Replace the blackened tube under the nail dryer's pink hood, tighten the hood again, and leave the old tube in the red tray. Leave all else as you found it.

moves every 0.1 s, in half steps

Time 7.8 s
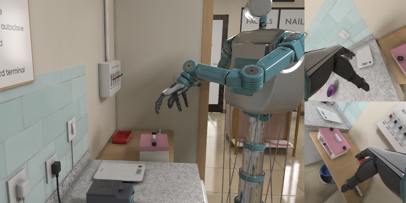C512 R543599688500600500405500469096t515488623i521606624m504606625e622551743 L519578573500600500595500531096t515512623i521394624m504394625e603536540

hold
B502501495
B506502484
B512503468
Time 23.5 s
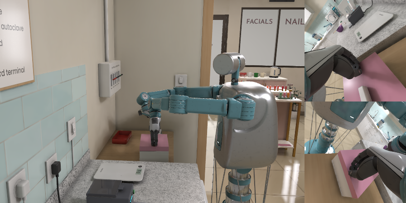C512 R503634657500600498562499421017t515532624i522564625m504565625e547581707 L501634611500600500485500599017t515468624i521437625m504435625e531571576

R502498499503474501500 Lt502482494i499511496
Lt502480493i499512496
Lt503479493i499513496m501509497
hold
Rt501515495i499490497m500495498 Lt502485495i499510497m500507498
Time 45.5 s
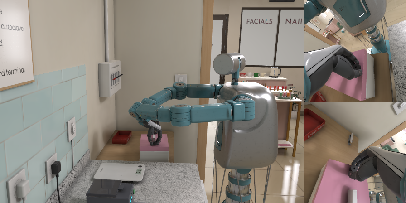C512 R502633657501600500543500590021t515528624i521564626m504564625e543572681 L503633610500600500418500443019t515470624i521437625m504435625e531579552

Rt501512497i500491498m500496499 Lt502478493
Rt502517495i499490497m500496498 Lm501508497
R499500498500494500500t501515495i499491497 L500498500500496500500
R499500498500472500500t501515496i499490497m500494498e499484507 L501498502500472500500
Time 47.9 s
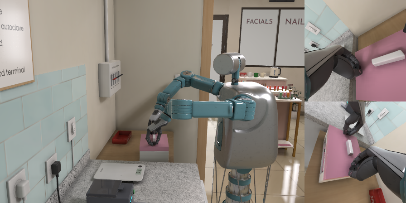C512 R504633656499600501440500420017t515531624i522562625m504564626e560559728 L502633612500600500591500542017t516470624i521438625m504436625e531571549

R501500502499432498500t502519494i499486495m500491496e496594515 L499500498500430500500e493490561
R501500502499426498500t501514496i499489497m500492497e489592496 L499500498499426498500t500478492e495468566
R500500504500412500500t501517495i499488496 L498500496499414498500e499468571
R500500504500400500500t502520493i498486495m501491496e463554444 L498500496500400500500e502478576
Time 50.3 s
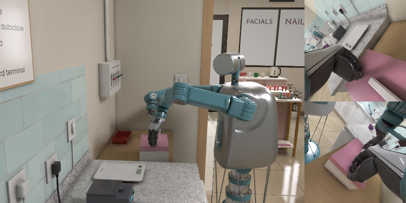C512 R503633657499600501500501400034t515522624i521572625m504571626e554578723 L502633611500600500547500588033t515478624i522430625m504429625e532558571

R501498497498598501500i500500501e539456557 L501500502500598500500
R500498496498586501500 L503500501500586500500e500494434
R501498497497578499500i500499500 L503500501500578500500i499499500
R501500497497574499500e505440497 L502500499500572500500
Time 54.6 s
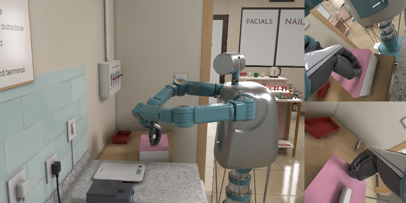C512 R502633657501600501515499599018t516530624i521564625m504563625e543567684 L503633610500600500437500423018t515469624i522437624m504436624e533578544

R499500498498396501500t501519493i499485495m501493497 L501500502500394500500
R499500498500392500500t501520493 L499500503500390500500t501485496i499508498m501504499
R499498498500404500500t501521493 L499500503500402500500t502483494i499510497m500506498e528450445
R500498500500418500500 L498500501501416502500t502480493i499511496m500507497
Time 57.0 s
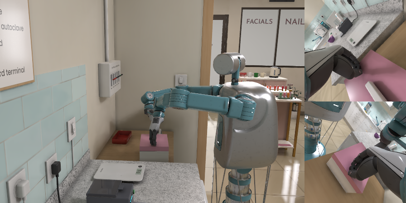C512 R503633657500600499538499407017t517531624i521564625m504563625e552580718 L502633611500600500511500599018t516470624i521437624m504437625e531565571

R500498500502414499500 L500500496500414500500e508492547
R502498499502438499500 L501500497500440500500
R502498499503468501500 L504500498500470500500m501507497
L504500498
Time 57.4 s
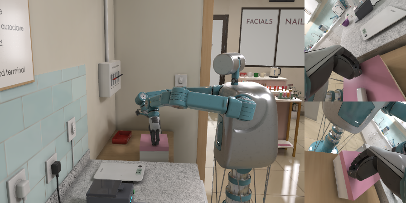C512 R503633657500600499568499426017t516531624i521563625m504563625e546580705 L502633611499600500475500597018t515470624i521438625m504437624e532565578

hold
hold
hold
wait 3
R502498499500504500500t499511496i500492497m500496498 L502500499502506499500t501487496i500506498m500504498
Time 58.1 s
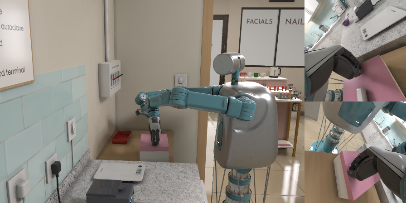C512 R503633657500600499568500426017t516531624i521563625m504563625e546580704 L502633611499600500475500597018t515470624i521438625m505437624e532565578

R502498499500508500500t500501500i500499500m500499500 L502500499502510499500t500499500i500501500m500501500
R502498499500510500500t500499500i500501500m500501500 L502500499502512499500t500501500i500499500m500499500
R502498499500516500500t500499500i499502500m500502500 L500500500501518497500t500501500i500498500m500498500
R501498502500536500500t500499500i500502500m500503500 L500500500499536498500t500501500i500498500m500497500
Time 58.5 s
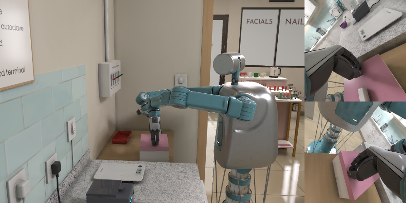C512 R503633657500600500562500421022t516528624i522565626m504564625e547580707 L502633611500600500483500599022t515473625i521436625m504435625e532564577

R503500501500560500500t500499500i500503500m500503500 L501500502500556500500t499501500i500497500m500497500e501472484
R503500501500586500500t500495500i500506500m500506500 L501500502500578500500t499505499i500495500m500495500
R502500499500604500500e549488592 L501500502500594500500t499505499i500495500
R501500497500606500500 L501500502500596500500t500504500m500497501
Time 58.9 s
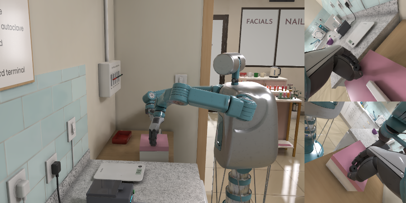C512 R504633657499600501510501401031t515524624i521570625m504570625e554580723 L502633611500600500534500594031t515477624i521431625m504431625e532558572

R501500497498600501500e540456559 L501500502500590500500t500501500i500498500
R501498497498590501500 L503500501502582499500e500488438
R501498497497582499500 L503500501502574499500m500499500
R500500496497576499500 L500500500500570500500
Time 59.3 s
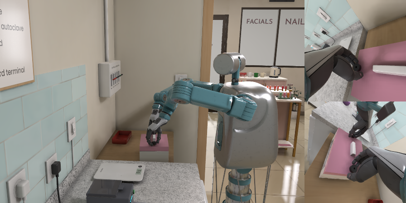C512 R504633657499600501448500415034t515522624i521571625m504571625e560570731 L502633611500600500582500558034t515478624i521429625m504429626e532555560

R499500498499576498500e503488503 L500500500500570500500
R499500498500580500500 L502500499500572500500
R497500497500584500500 L502500499500574500500
R497498497499594503500 L501500497502582499500
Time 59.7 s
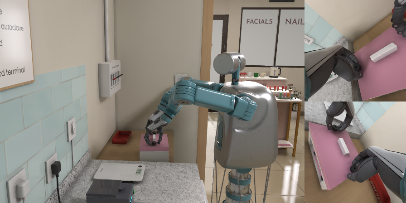C512 R504633656500600501410501455034t515522624i521571625m504571625e559569730 L503633612500600499600500509034t515478624i521429625m504428625e534553548

R495500498498606501500 L501500497502594499500e524496423
R495500498500612500500e452504430 L501500497500600500500
R496498500502610499500 L502500499499600498500
R498498501503600501500 L501500497499590498500
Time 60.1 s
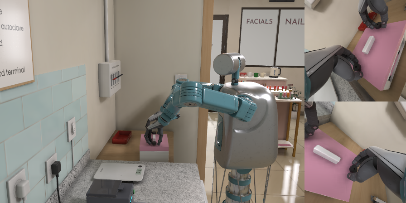C512 R503633656500600500402500520034t515522624i521572625m504571625e551570717 L503633611500600499587499451034t515478624i521429625m504428625e539552534

R500500500502582499500e470508430 L499498498502574499500
R500502500500568500500 L498498501503560501500
R498500501500562500500e483504448 L496498502501554502500e499530483
R498502501502564499500e485492448 L498500501500558500500e497576469
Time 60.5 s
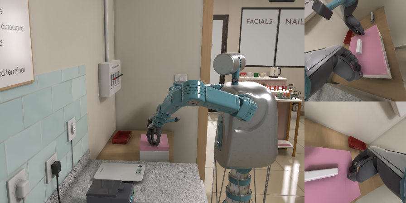C512 R503632656500600500432500574034t515522624i521572625m504571625e546572704 L503633611500600499549500413034t515478624i521429625m504428625e541552531

R498502501502570499500e486480440 L501502497499566498500e493600470
R500500500502574499500e489474437 L501500497500570500500e491600486
R499500503500584500500e492472429 L501500497500580500500
R499500503500600500500e495474423 L501502497500594500500
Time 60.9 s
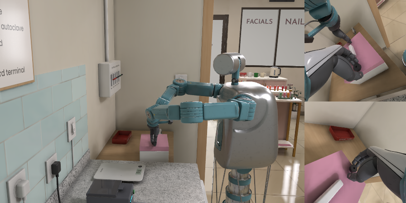C512 R503633656501600501480500598034t515522624i521572625m504571625e543568691 L503633610500600499501499400034t515478624i521429625m504428625e538571528

R498498501500602500500e498490428 L500500500503604501500
R498498501500588500500e495528452 L500502500502608499500
R501500502500558500500 L498498501500600500500
R502502504500528500500 L498500501498582501500
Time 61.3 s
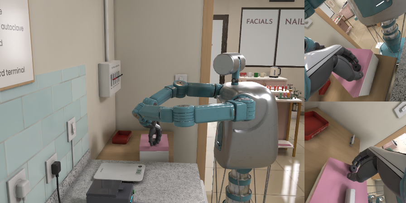C512 R503633657501600500540500592034t515522624i521572625m504571625e543570681 L503633610501600500434501425034t515478624i521429625m504428625e532577544

L500498500499556503500
L501500497
L499500498498508501500
hold
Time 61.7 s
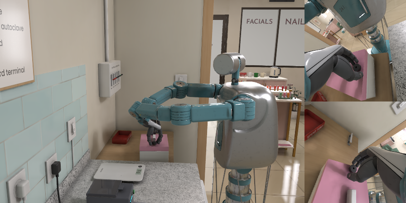C512 R503632657500600500543500590034t515522624i521572625m504571625e543571680 L503633610500600500418500443034t515478624i521429625m504428625e531578552

hold
hold
hold
R498502501
hold
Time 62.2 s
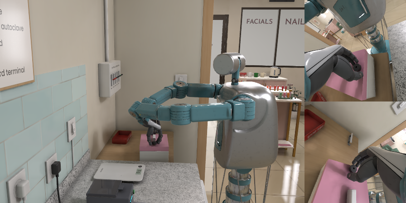C512 R502632657500600500543500590034t515522624i521572625m504571625e543571680 L503633610500600500417500444034t515478624i521429625m504428625e531578552

hold
hold
Rt500506500i500494500m500495500 Lt500495501i500504501m500506500
Ri500489500m500489500 Lt500490501i500510501m500511500
Rt500506500i500494500m500493500 Lt501497500i500502500m500502500
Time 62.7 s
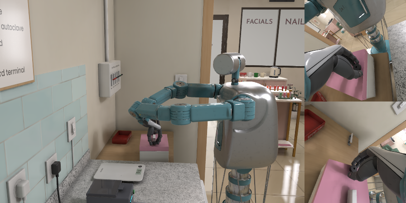C512 R502633657500600500543500590022t515527624i521565626m504564625e543571680 L503633610500600500417500444022t515472625i521435626m504435626e531578552

Rt500505500i500494500m500495500 Lt501489497i500507497m500504498
Rt500503499i500496499m500499499 Lt502482494i499511496m500506497
Rt501512496i499491497m501496498 Lt502481494i499512496
Rt501520493i499486495m501493497 Lt501487496i499509497
Lt501487496
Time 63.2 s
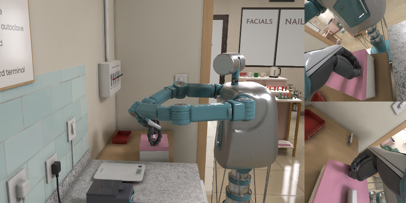C512 R502633657500600500543500590018t516529624i521563625m504563625e543571680 L502633610500600500417500444019t515469624i521436625m504435625e531578552

R499498498500486500500t500514496i499489496m500494498 L500500500500486500500i500508498
R499498498500460500500e500480513 L500500500500460500500
R499498498500432500500 L502500499500430500500e515490427
R501498497500410500500t501516495i499488496e507454545 L502500499500406500500
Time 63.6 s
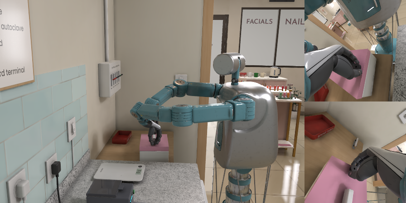C512 R502633657500600500518499598018t516530624i521563625m504563625e543567684 L503633610500600499435499424019t515469624i522436625m504435625e532577544

R502498499500398500500t501515496 L503500501501396502500t501486495i499509497
R502498499500394500500t501518495i500487496m501493498 L501500502501392502500t502483495i499511497m500506498
R500498500500402500500t501521493i500485495m501492497 L501500502500400500500t502480493i499513495m500508497e527454444
R500498500500418500500 L500500500502414499500e518438472
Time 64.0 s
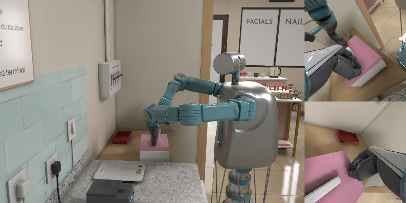C512 R502633656500600501448499585018t516530624i522562625m504562625e545560696 L503633611500600499503499400018t515469624i522437625m504435625e538571528

R500498500500430500500 L498500501502426499500t503479493i499514496m501509497
R500498500500434500500 L500500500500432500500
R500500500498434501500 L501500502500434500500e504478500
R501498502497434499500 L501502502500432500500e499520494
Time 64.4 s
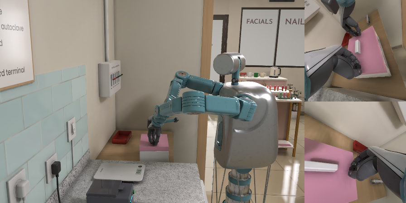C512 R503633656500600501413499550017t516529624i522561625m504562625e549557707 L503633611500600499550499413017t515469624i522437625m504436625e540560527

R501498502500434500500 L500502500500430500500
R500498500500424500500 L498500501500418500500
R501498502500408500500e535496566 L498500501500404500500
R499498503500402500500 L496500502500398500500
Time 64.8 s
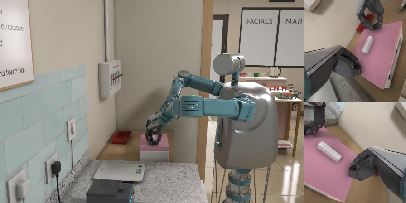C512 R503633656500600501400500497017t516529624i522561625m504562625e554557720 L503633611500600500589499454017t515469624i522437625m504436625e538564531

R501500502499406498500 L496500502500400500500
R499500503499414498500 L498500501500408500500
R499498503497424499500e513488514 L498500501500422500500e480502566
R499498503498434501500 L498500501500434500500
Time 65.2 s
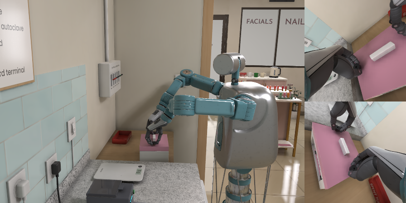C512 R503633656500600501421500438017t516530624i522562625m504562625e559556727 L503633612501600500599499517017t515469624i522437625m504436625e533566545

R496498502498440501500e503534516 L498500501500438500500
R496498502500438500500e499578522 L498498501500434500500
R496496502499430498500e493598514 L498498501500428500500e493504562
R496496502499424498500e487590495 L497498499500424500500e497492565
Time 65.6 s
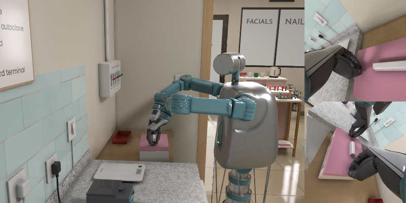C512 R503633656499600501451500413017t516530624i522562625m505562625e559568730 L502633612500600501584499555017t515469624i522437625m504436625e531567556

R497496503499414498500 L497498499500412500500e499494569
R498496501499402498500 L499498498497400499500e503490573
R498496501499392498500 L498498496499392498500e506484576
R498496501497390499500 L498498496500390500500e510480570
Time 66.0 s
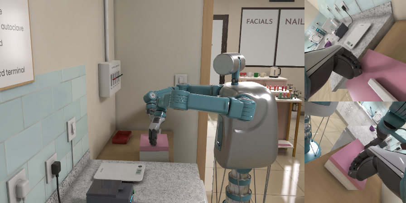C512 R503633657499600501513501401017t516530624i522562625m505563625e552578719 L502632611501600500533500595017t516469624i522437625m504436625e531565571

R499496498499404498500 L499498498501404502500e511484557
R499498498499422498500 L499498498498422501500e509494544
R499492498501452497500 L499494498500452500500
R499488498 L499488498
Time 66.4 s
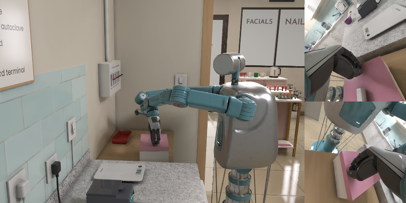C512 R503632657499600499571500429017t516530624i522562625m505563625e545579703 L502632611500600500467500594017t516469624i522437625m504436625e533563580

R501488497 L500490500
hold
R501498497499500498500t502519493i498487495
Rt501514496i499491497m500494497 L500500500500500500500
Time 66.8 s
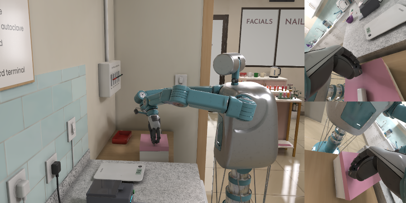C512 R503630657500600499572500431017t515530624i522561625m505563625e545578702 L502630611500600500466500594017t516469624i522437625m504436625e533563580

Ri499491497
hold
R500498500t502514496m500495498
R501484502500514500500 L500486500500504500500t501481493i498512495m500507497
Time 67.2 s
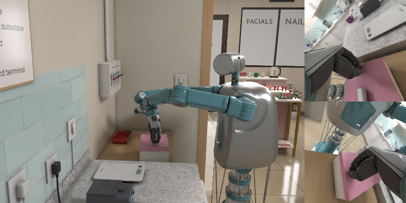C512 R503630657500600499572499431018t515529624i522561625m504562625e545578702 L502630611500600500466500594017t516469624i522437625m504436625e533563580

R503466505500528500500t502513496i499492497e512476541 L501468497500508500500
R510468535500532500500i499493498 L502468471500518500500t501482494i498511496
R518486569500526500500t501512497 L506482436500530500500t501483495e498454428
R525508592500506500500t501511497m500496499 L507498409500538500500m501506498
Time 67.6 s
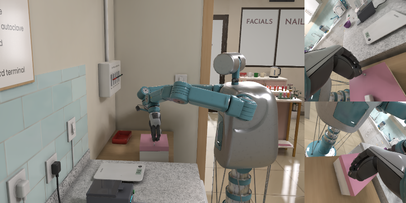C512 R505625664500600500557500418018t516529624i521562625m504562625e549575714 L502625605500600501478499598018t516469624i521437625m503436625e533556572

R525520597500484500500 L508504402499540498500i500511497
R520548577500472500500e514518525 L507512400499540498500
R512578550499470498500t501513496i500491497m500495498e501530497 L509520404500540500500
R504598522499478498500t501512497i500492497 L507546424500540500500
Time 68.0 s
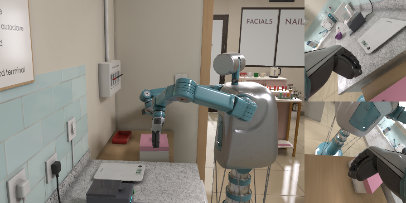C512 R509635680500600499569499428018t516529624i521562625m504563625e553579721 L504628584500600501507499600018t515469624i521437625m504436625e535551551

R501604506502490499500t501511497 L503574454500540500500
R501598502i499493498 L502582481499540498500
R501584502m501496498 L502572495498540501500e493546481
R500560500t501513496i499492497m501495498e497526484 L502552499498540501500e496550473
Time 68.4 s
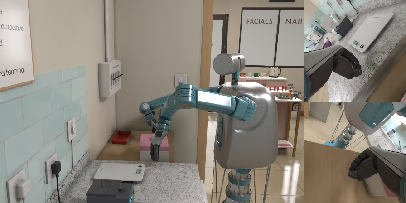C512 R509655681500600499572499431018t516529624i521562625m504563625e552589717 L505643578500600500536500593018t515469624i522437625m504436625e534558544

R499538498t500511497i499493498m501496498 L502534499500540500500e502540466
R499516498 L500516500500526500500
L501508502500512500500
hold
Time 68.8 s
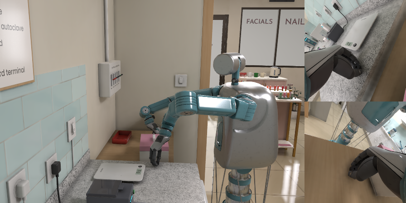C512 R509660681500600500572500431018t515529624i521562625m504563625e552591715 L505647578501600500553500585018t515469624i522437625m504436625e534563540

L500500500t500484495
hold
Rt501507498i500496498m500497499 Lt500490497i499506498m501504498
Rt500501500i500499500m500499500 Lt500498500i500501500m500501500
